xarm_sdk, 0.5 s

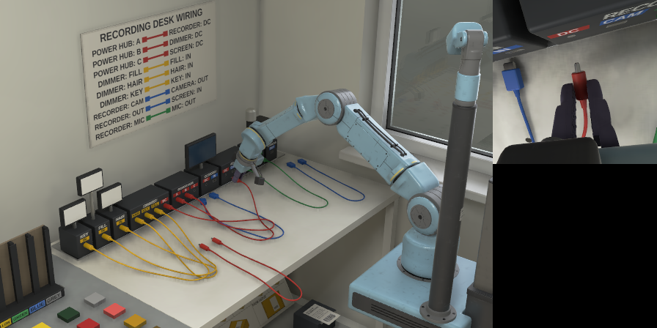R 784 -56 47, 45 -2 -89, -5 -100 0, 12. Base. Camera -686 1741 1155, 57 -71 -41, -78 -62 1
arm.set_servo_cartesian([784.0, -56.2, 47.4, 179.8, -27.0, -2.7])
arm.set_gripper_position(145)
base.move(0.0, 0.0, 0.0)

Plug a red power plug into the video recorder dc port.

arm.set_servo_cartesian([795.5, -57.8, 47.9, 179.9, -26.9, -0.9])
arm.set_gripper_position(0)
base.move(0.0, -0.1, 0.0)
